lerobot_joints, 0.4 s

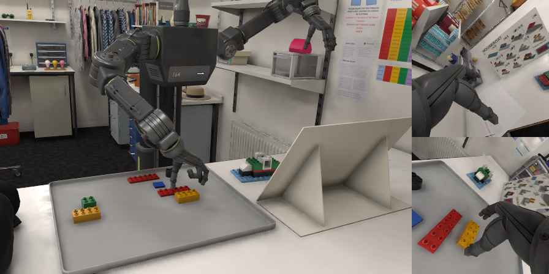R joints 76 46 -99 56 133 -62 -88, 574 -295 56, 0 1 -100, 16 99 1, 74, tips 13 -4 104, 20 83 105, 5 83 105, -8 34 56, -18 33 50. L joints -17 124 36 108 102 -63 40, 500 298 424, 0 0 -100, -100 0 0, 81, tips 13 10 103, 18 -89 104, 3 -89 105, -11 -90 102, -24 -88 86. Torso joints 892. Base. Camera 1326 -808 471, -76 58 -29, 59 81 5
{"right_j1.pos": 76.1, "right_j2.pos": 46.2, "right_j3.pos": -99.3, "right_j4.pos": 55.8, "right_j5.pos": 133.5, "right_j6.pos": -61.7, "right_j7.pos": -88.4, "right_grip.pos": 92, "right_thumb_x.pos": 12.6, "right_thumb_y.pos": -3.6, "right_thumb_z.pos": 104.3, "right_index_x.pos": 19.7, "right_index_y.pos": 82.9, "right_index_z.pos": 105.4, "right_middle_x.pos": 5.2, "right_middle_y.pos": 82.8, "right_middle_z.pos": 105.5, "right_ring_x.pos": -8.4, "right_ring_y.pos": 34.0, "right_ring_z.pos": 55.6, "right_little_x.pos": -18.2, "right_little_y.pos": 32.6, "right_little_z.pos": 50.3, "left_j1.pos": -17.0, "left_j2.pos": 123.6, "left_j3.pos": 36.3, "left_j4.pos": 108.1, "left_j5.pos": 102.4, "left_j6.pos": -63.4, "left_j7.pos": 39.7, "left_grip.pos": 100, "left_thumb_x.pos": 12.6, "left_thumb_y.pos": 10.3, "left_thumb_z.pos": 103.3, "left_index_x.pos": 17.8, "left_index_y.pos": -89.0, "left_index_z.pos": 104.3, "left_middle_x.pos": 3.3, "left_middle_y.pos": -89.5, "left_middle_z.pos": 105.3, "left_ring_x.pos": -10.6, "left_ring_y.pos": -90.1, "left_ring_z.pos": 102.1, "left_little_x.pos": -23.7, "left_little_y.pos": -87.9, "left_little_z.pos": 85.8, "t1.pos": 891.7, "forward.pos": 0.0, "left.pos": 0.0, "turn_left.pos": 0.0}

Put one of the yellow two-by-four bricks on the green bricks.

{"right_j1.pos": 75.2, "right_j2.pos": 45.5, "right_j3.pos": -98.9, "right_j4.pos": 54.7, "right_j5.pos": 133.3, "right_j6.pos": -61.7, "right_j7.pos": -89.4, "right_grip.pos": 92, "right_thumb_x.pos": 12.6, "right_thumb_y.pos": -3.8, "right_thumb_z.pos": 104.2, "right_index_x.pos": 19.6, "right_index_y.pos": 83.0, "right_index_z.pos": 105.4, "right_middle_x.pos": 5.2, "right_middle_y.pos": 83.6, "right_middle_z.pos": 105.3, "right_ring_x.pos": -8.7, "right_ring_y.pos": 34.0, "right_ring_z.pos": 55.9, "right_little_x.pos": -17.2, "right_little_y.pos": 32.6, "right_little_z.pos": 49.6, "left_j1.pos": -17.0, "left_j2.pos": 123.6, "left_j3.pos": 36.3, "left_j4.pos": 108.1, "left_j5.pos": 102.5, "left_j6.pos": -63.4, "left_j7.pos": 39.7, "left_grip.pos": 100, "left_thumb_x.pos": 12.6, "left_thumb_y.pos": 10.3, "left_thumb_z.pos": 103.3, "left_index_x.pos": 17.8, "left_index_y.pos": -89.0, "left_index_z.pos": 104.3, "left_middle_x.pos": 3.3, "left_middle_y.pos": -89.5, "left_middle_z.pos": 105.3, "left_ring_x.pos": -10.6, "left_ring_y.pos": -90.1, "left_ring_z.pos": 102.1, "left_little_x.pos": -23.7, "left_little_y.pos": -87.9, "left_little_z.pos": 85.8, "t1.pos": 891.7, "forward.pos": 0.0, "left.pos": 0.0, "turn_left.pos": 0.0}
